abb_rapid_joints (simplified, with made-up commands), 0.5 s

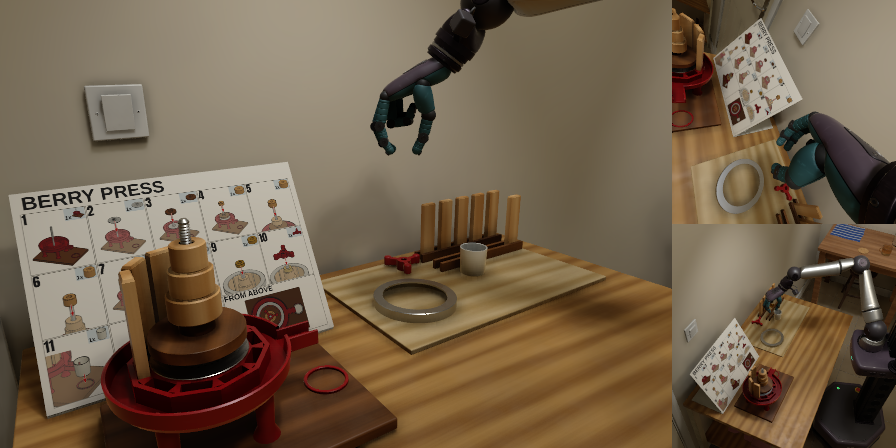R joints 65 50 75 85 -37 45 -18, 614 -113 299, 1 1 -100, 91 41 1, 27, tips 15 26 124, 24 67 125, 6 67 125, -10 40 66, -21 39 59. Torso joints 695. Base. Camera 187 526 402, 64 -71 -29, -75 -66 -3
MoveAbsJ [65.2,50.2,75.1,85.0,-37.0,45.4,-18.4], v10, fine, tool0;
g_MoveTo 26.8;
Set_thumb [14.7,25.7,124.2];
Set_index [23.8,67.5,125.2];
Set_middle [6.4,67.5,125.1];
Set_ring [-10.2,40.3,65.6];
Set_little [-21.0,39.2,59.5];
Set_torso [694.7];
Set_base [0.0,0.0,0.0];

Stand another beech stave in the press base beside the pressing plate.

MoveAbsJ [72.0,53.8,70.3,78.6,-37.9,45.4,-20.1], v300, fine, tool0;
g_MoveTo 27.1;
Set_thumb [14.8,25.2,124.3];
Set_index [23.8,67.9,125.2];
Set_middle [6.3,67.9,125.1];
Set_ring [-10.2,40.3,65.7];
Set_little [-20.7,39.3,59.5];
Set_base [-0.1,-0.1,0.0];
